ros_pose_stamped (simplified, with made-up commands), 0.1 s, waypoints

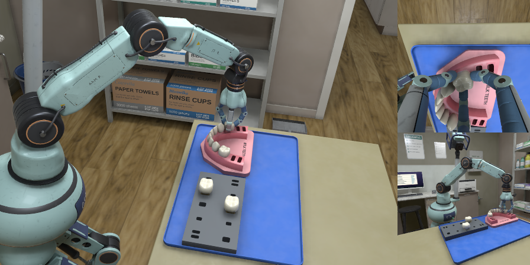R 555 201 68, -2 1 -100, 67 -74 -2, 29, tips 0 -22 146, 18 11 145, -21 11 146. Base. Camera 246 -971 905, 13 80 -59, 99 -13 5
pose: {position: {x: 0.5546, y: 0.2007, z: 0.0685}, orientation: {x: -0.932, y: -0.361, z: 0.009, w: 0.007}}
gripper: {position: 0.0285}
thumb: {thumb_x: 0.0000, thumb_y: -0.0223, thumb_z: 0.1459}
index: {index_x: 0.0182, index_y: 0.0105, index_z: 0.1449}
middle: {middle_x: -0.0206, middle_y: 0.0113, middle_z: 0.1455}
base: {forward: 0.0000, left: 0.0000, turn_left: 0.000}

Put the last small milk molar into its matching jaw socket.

pose: {position: {x: 0.5552, y: 0.1999, z: 0.0700}, orientation: {x: -0.932, y: -0.362, z: 0.010, w: 0.007}}
gripper: {position: 0.0354}
thumb: {thumb_x: 0.0000, thumb_y: -0.0270, thumb_z: 0.1461}
index: {index_x: 0.0216, index_y: 0.0128, index_z: 0.1452}
middle: {middle_x: -0.0243, middle_y: 0.0135, middle_z: 0.1459}
